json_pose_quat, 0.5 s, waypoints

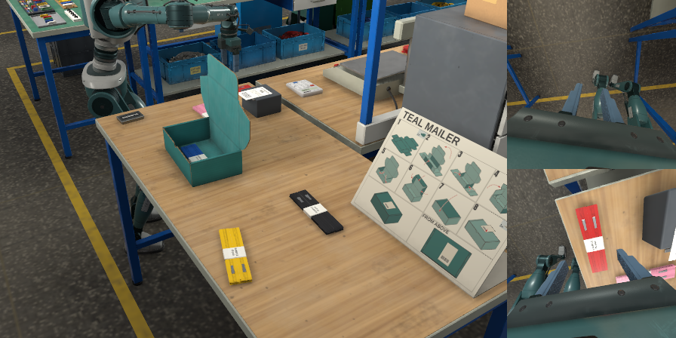R 467 -211 120, -1 -1 -100, 35 -94 1, 90. L 293 267 143, 1 -1 -100, 1 -100 1, 35. Base. Camera 246 -2158 849, 13 84 -53, 99 -17 -1
{"right": {"position": [0.467, -0.211, 0.120], "rotation": [0.004, 0.984, 0.179, -0.005], "gripper": 0.090}, "left": {"position": [0.293, 0.267, 0.143], "rotation": [0.004, 1.000, 0.005, 0.004], "gripper": 0.035}, "base": [0.000, 0.000, 0.000]}

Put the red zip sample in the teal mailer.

{"right": {"position": [0.463, -0.219, 0.015], "rotation": [0.004, 0.985, 0.174, -0.005]}, "left": {"position": [0.294, 0.268, 0.143]}}
